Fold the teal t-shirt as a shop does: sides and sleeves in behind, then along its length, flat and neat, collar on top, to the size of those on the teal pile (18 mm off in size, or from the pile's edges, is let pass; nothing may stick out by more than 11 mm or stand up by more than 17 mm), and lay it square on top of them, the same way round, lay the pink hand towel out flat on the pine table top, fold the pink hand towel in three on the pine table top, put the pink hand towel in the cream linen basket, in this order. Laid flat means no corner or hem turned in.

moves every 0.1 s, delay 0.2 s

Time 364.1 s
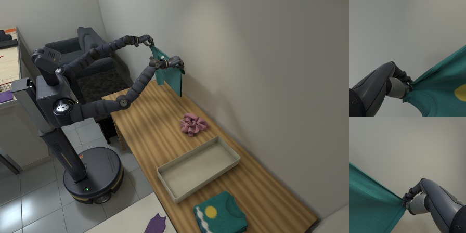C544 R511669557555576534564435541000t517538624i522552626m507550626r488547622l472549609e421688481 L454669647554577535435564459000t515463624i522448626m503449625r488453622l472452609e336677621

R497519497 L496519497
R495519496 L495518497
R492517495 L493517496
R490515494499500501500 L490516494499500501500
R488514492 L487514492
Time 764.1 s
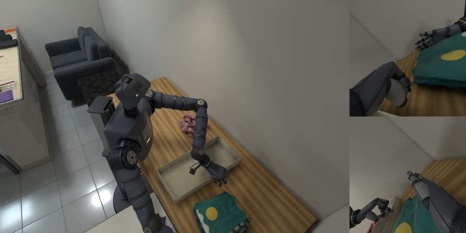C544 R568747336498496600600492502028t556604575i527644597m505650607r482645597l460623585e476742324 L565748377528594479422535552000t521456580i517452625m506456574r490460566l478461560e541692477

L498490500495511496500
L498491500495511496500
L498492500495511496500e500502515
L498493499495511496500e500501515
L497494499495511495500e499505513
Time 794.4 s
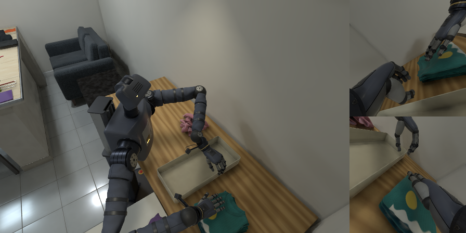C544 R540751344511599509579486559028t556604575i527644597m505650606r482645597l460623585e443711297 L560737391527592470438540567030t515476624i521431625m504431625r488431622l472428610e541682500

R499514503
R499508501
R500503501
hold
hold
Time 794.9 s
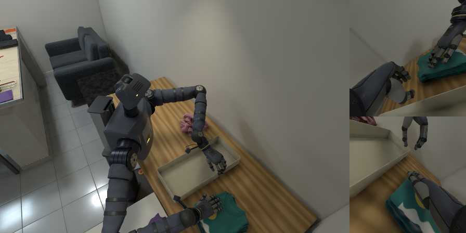C544 R539760346511599509579486559028t556604575i527644597m505650606r482645597l460623585e442714298 L560737391527591470439541568030t515476624i521431625m504431625r488431622l472428610e541682500

hold
R500500500
R500502500
R500504500
R500505500
R500505500
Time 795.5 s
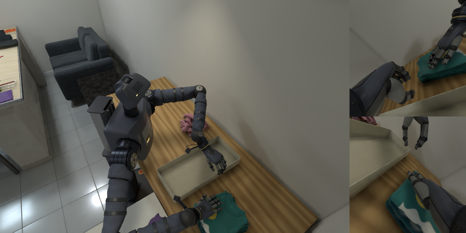C544 R539761346511599509579486559028t556604575i527644597m505650606r482645597l460623585e442715298 L560737391527591470439541568030t515476624i521431625m504431625r488431622l472428610e541682500

R499505500
R499505500
R500505500
R500506500
R500506500501500499500m499504495
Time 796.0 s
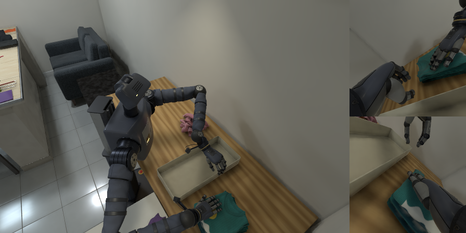C544 R539764346511599509579486559028t556604575i527644597m505650606r482645597l460623585e442716299 L560737391527591470439541568030t515476624i521431625m504431625r488431622l472428610e541682500

R500505500502500497500m499500498
R500506500502500496500m499501498
R500506500503500496500m500501497
R501506501503500497500m500501496
R501505501503500497500m500505491
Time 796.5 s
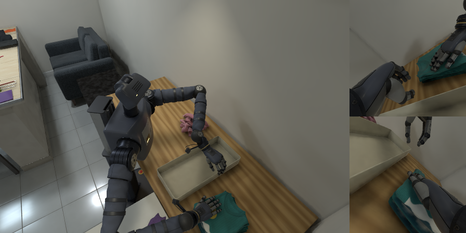C544 R540767346516598512578480559029t556604575i527644597m504651606r482645597l460623585e440717299 L560737391527591470439541568030t515476624i521431625m504431625r488431622l472428610e541682500

R501505501503500496500m500504491
R501505501503500496500
R501505501503500496500m500499502
R501504501503500496500m500498505
R501505501503500496500
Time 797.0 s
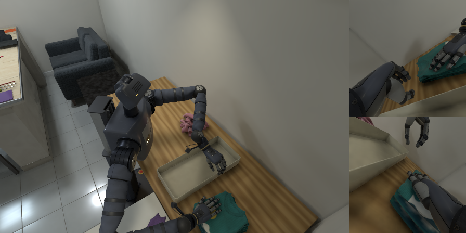C544 R540769347523595519576470557031t556604575i527644597m504656595r482645597l460623585e437719300 L560737391527591470439541568030t515476624i521431625m504431625r488431622l472428610e541682500

R501505501503500496500m500497504
R501505501503500496500m500499502
R501505501503500496500
R501505501503500496500
R502505501503500496500
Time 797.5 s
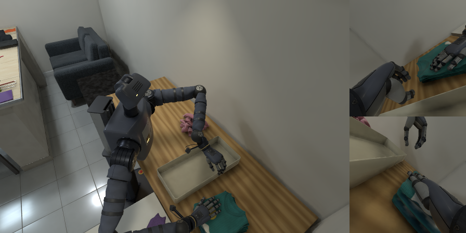C544 R541772347531592524573460555030t556604575i527644597m504654601r482645597l460623585e435724303 L560737391527591470439541568030t515476624i521431625m504431625r488431622l472428610e541682500

R502505501502500497500m500499501l500500499
R501504501502500498500
R500504501502500498500l501499500
L500500500
hold
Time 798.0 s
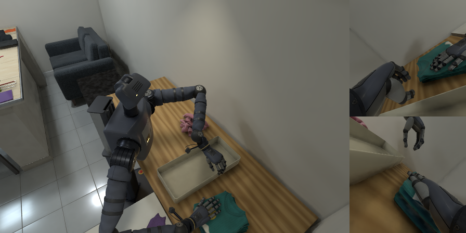C544 R542773348537588529570453553030t556604574i527644597m504653602r482645597l460623584e432730306 L560737391527591470439541568030t515476624i521431625m504431625r488431622l472428610e541682500

Rr500499500
Rl500499501
hold
Rl500499502
Rr500500501l499500501
Ri500499500
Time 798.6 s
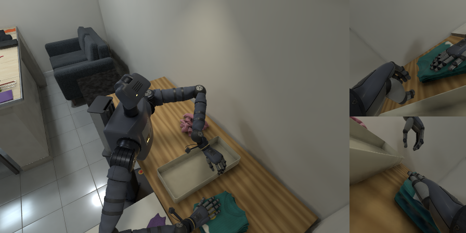C544 R542773348538588529570452553030t555604574i527644597m504653602r482644597l461622585e432731307 L560737391527591470439541568030t515476624i521431625m504431625r488431622l472428610e541682500

R501504500499500501500
R501505500498500502500 L500500500
R500505500498500503500i500501500
R500505500498500503500m500500501
R501506501498500503500
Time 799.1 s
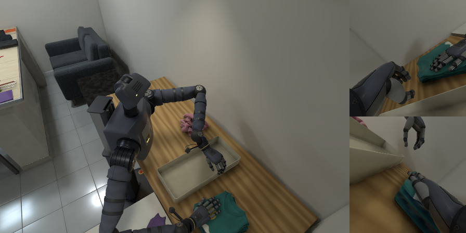C544 R542774348537589528571454553029t555604574i527643597m504653602r482645597l460623585e432731307 L560737391527591470439541568030t515476624i521431625m504431625r488431622l472428610e541682500

R501506501498500503500i500499500
R500507500498499503500i500499501m500499501l501500501
Ri500499500
Ri500499501m501500500
Rl500500499
